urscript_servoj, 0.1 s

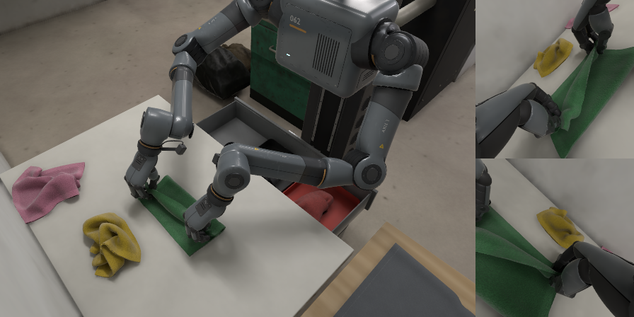R joints 44 39 -54 90 36 -67 50, 648 -119 149, -12 -1 -99, 99 10 -12, 0, tips 17 44 121, 24 56 125, 6 56 124, -13 51 121. L joints 30 20 -34 94 20 -78 29, 613 80 153, -11 2 -99, -96 26 11, 0, tips 18 -45 121, 25 -60 125, 6 -58 125, -13 -52 121. Torso joints 637. Base. Camera 872 490 953, -46 -49 -74, -73 69 0
servoj([0.7759, 0.6827, -0.9458, 1.5735, 0.6239, -1.1738, 0.8790]) # right
rq_move(255) # right
set_thumb([0.017, 0.044, 0.121]) # right
set_index([0.024, 0.056, 0.125]) # right
set_middle([0.006, 0.056, 0.124]) # right
set_ring([-0.013, 0.051, 0.121]) # right
servoj([0.5163, 0.3575, -0.5930, 1.6433, 0.3558, -1.3540, 0.4976]) # left
rq_move(255) # left
set_thumb([0.018, -0.045, 0.121]) # left
set_index([0.025, -0.060, 0.125]) # left
set_middle([0.006, -0.058, 0.125]) # left
set_ring([-0.013, -0.052, 0.121]) # left
set_torso([0.637])
set_base([0.000, 0.000, 0.0000])

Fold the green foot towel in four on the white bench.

servoj([0.7764, 0.6821, -0.9462, 1.5720, 0.6244, -1.1736, 0.8785]) # right
set_thumb([0.021, 0.068, 0.109]) # right
set_index([0.023, 0.038, 0.116]) # right
set_middle([0.006, 0.049, 0.120]) # right
set_ring([-0.013, 0.050, 0.121]) # right
servoj([0.5197, 0.3564, -0.5929, 1.6379, 0.3571, -1.3528, 0.4966]) # left
set_thumb([0.017, -0.040, 0.122]) # left
set_index([0.025, -0.056, 0.123]) # left
set_middle([0.006, -0.058, 0.124]) # left
set_ring([-0.014, -0.059, 0.121]) # left
set_base([0.000, 0.000, -0.0004])
